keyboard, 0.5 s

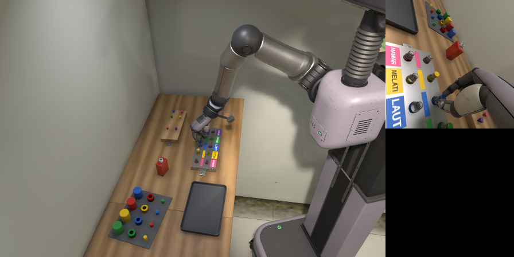R -20 840 882, -4 100 -3, -89 -5 -45, 2, tips 13 29 104, 13 49 105, 6 38 54, -8 35 49. Base. Camera 889, -4 66 75, 100 6 0

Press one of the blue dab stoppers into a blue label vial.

> f5 s1 x2
